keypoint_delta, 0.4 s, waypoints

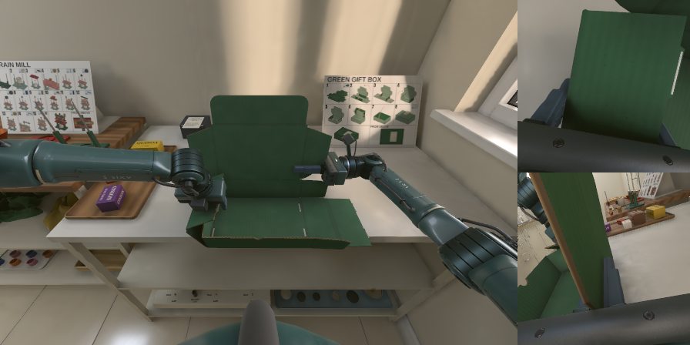R 115 357 463, -100 3 0, 0 7 100, 2. L -138 429 384, 0 93 37, 100 1 -2, 69. Base. Head 0 39. Camera 479, 0 63 78, 100 0 0

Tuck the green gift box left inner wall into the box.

R497504500501504504501503495 L500506497493501498513503498 B500500500 E500500
